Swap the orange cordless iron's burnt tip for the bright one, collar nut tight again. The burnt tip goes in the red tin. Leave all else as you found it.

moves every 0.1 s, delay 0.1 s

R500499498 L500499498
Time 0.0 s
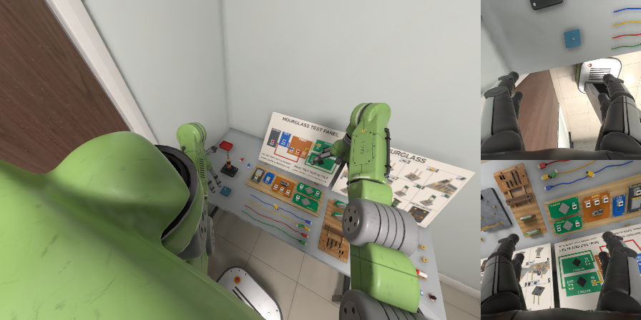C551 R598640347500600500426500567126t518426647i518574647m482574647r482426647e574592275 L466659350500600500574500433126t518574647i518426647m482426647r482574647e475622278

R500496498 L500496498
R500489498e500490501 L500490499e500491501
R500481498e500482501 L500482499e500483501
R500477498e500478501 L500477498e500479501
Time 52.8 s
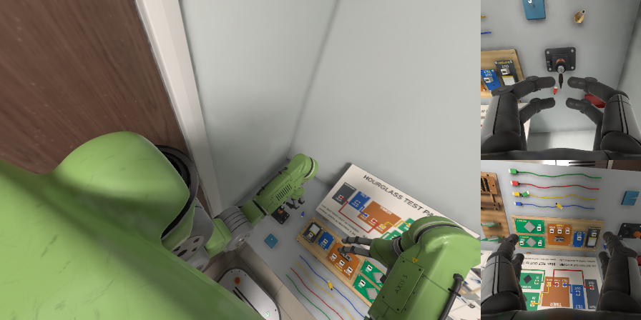C551 R604656268500600500426500567126t518426647i518574647m482574647r482426647e557620213 L559682334500600500438500579016t519516631i518484630m482484631r482516631e499634288

hold
L499500499
Lt500497500i500502500m500503500r500497500
Lt500495500i500505500m500505500r500495500
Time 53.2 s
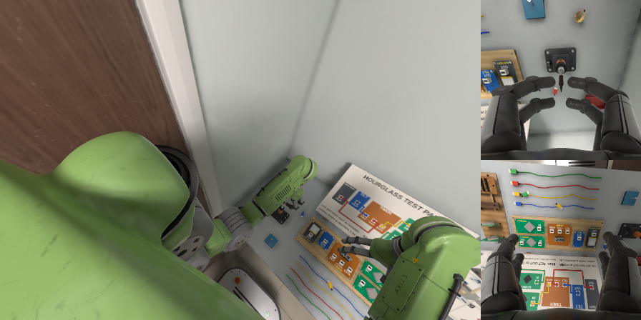C551 R604656268500600500426500567126t518426647i518574647m482574647r482426647e557620213 L559683334500600500438500579016t519516631i518484630m482484631r482516631e499634288

Lm500505500r500495500
Lt500496500i500505500m500505500r500495500
Lt500496500i500505500m500505500r500495500
Li500505500m500505500r500495500
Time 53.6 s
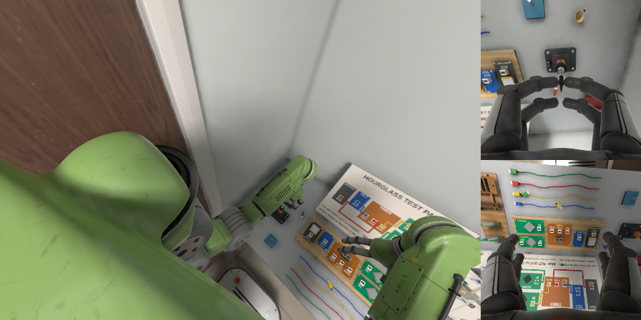C551 R604656268500600500426500567126t518426647i518574647m482574647r482426647e557620213 L559683334500600500438500579005t519511631i518490630m482490631r482510631e499634288

Lt500501500i500499500m500505500r500495500
Lt500499498i500503498m500502498r500498498
Lt500495496i500508495m500506495r500494495
Lt500492495i500512493m500510493r500490493
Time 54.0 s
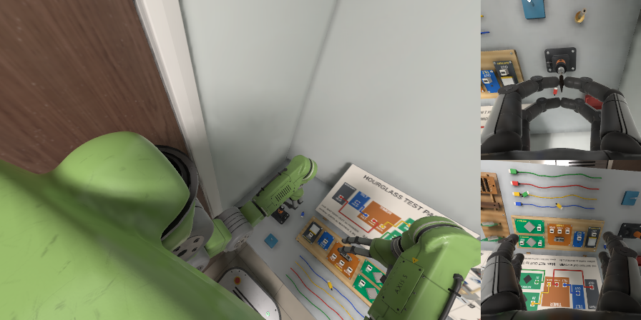C551 R604656268500600500426500567126t518426647i518574647m482574647r482426647e557620213 L559683334500600500438500579004t519510631i518490630m482493630r482507631e499634288

Li500512493m500510493r500490493
Lt500492496i500512493m500510494r500489494
hold
Lt500493496
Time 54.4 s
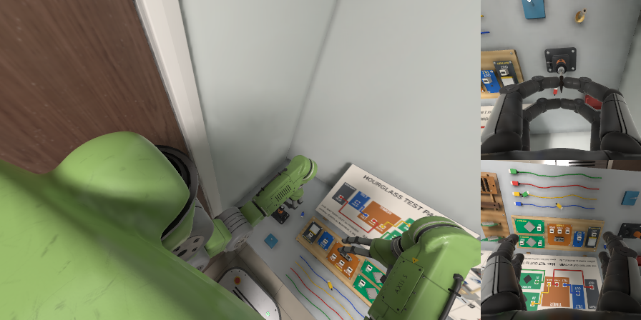C551 R604656268500600500426500567126t518426647i518574647m482574647r482426647e557620213 L559683334500600500438500579001t519509630i518492630m482494629r482506629e499634288

hold
L499498500
L499494500
L499490499
L499487499
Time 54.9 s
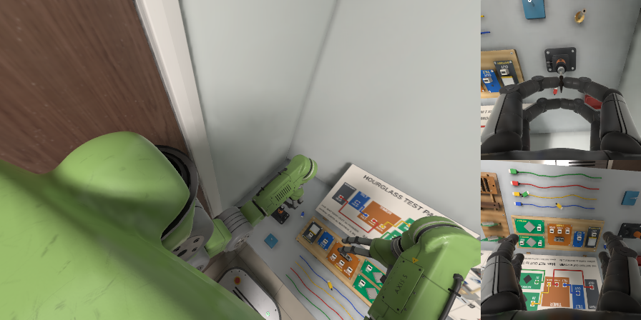C551 R604656268500600500426500567126t518426647i518574647m482574647r482426647e557620213 L559682334500600500438500579001t519509630i518492630m482494629r482505629e499634288

L499484500
L499480500
L500477504501500499500
L503484520504498495500
